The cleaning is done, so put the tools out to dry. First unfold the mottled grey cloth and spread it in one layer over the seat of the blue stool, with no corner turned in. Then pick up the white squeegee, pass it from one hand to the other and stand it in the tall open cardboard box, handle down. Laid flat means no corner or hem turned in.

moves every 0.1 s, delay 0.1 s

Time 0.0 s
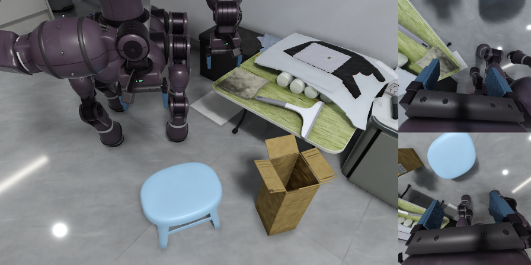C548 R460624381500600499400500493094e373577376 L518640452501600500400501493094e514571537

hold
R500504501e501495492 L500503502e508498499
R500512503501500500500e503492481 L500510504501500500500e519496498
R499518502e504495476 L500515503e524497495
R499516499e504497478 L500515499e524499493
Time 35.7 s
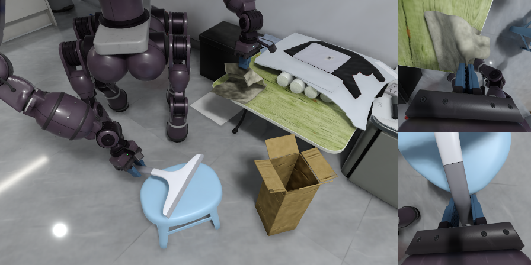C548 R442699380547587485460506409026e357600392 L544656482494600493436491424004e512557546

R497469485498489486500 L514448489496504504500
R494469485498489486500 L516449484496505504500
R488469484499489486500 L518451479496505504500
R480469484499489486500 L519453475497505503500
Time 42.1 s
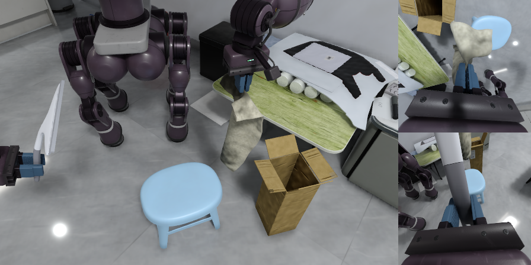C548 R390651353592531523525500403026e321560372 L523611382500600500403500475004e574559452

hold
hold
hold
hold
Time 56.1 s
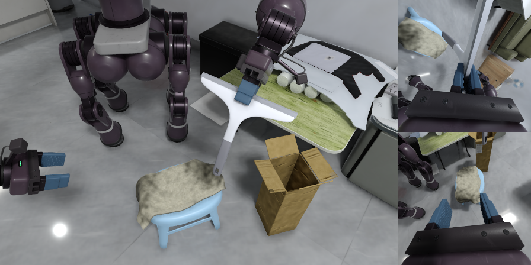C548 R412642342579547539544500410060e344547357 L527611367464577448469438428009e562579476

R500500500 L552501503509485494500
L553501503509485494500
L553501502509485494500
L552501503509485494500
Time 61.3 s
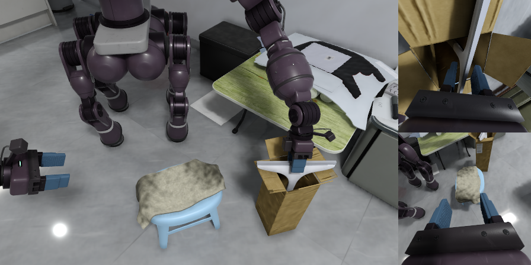C548 R412642342579547539544500410060e344547357 L571681368499593463497463407031e547597458

L499477506
L499473508500500501503
L498471510
L495470512500500500500e512485523
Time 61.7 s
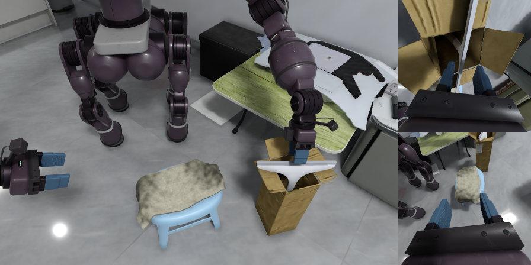C548 R412642342579547539544500410060e344547357 L571671371499593462498462407040e551593465

L492466517
R500500500 L490462521
L489464522
L490468519
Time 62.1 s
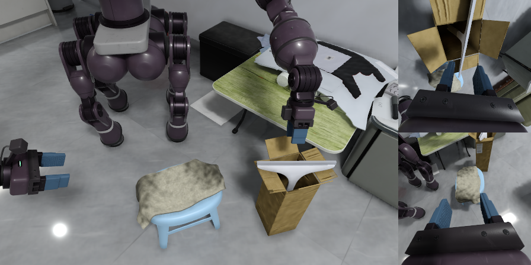C548 R412642342579547539544500410060e344547357 L567654380500593462498462407040e556584480

L492476515
L495484510
L498493504
L499498501
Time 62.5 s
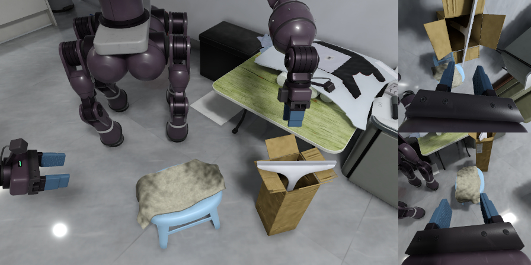C548 R412642342579547539544500410060e344547357 L565646385500593463498463407040e558581486

hold
hold
hold
hold
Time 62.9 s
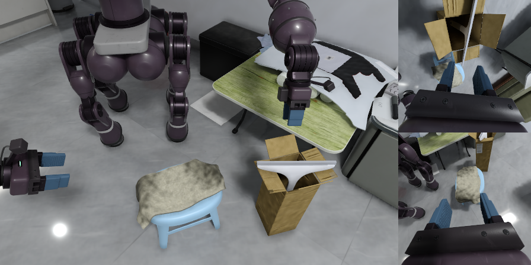C548 R412642342579547539544500410060e344547357 L564646385499593463498463407040e558581486

hold
hold
hold
hold
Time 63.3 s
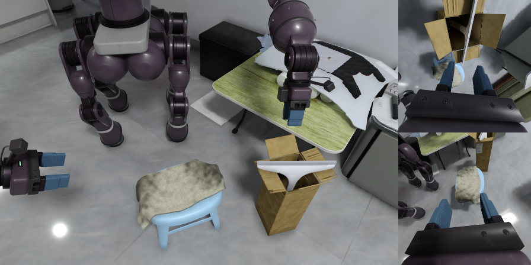C548 R412642342579547539544500410060e344547357 L564646385499593463498463407040e558581486

hold
hold
hold
hold
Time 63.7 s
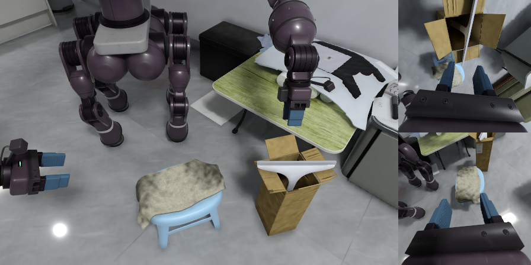C548 R412642342579547539544500410060e344547357 L564646385499593463498463407040e558581486

hold
hold
hold
hold
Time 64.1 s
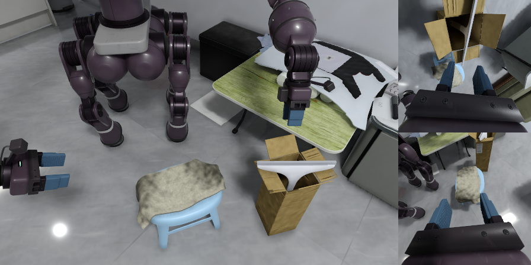C548 R412642342579547539544500410060e344547357 L564646385499593463498463407040e558581486

done
